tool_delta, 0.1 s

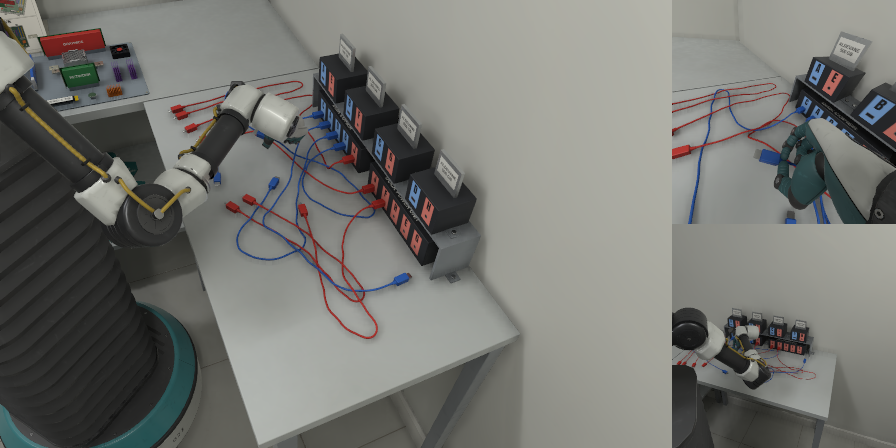R -104 760 923, -34 92 22, 50 -2 87, 0, tips 17 37 106, 20 52 108, 6 44 66, -10 40 58, -21 40 53. Base. Camera 825, 4 75 66, 100 -6 0

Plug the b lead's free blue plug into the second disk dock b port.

R496507487486499532501t501509496i500492495m500500498r500501498l500501499 B500500500
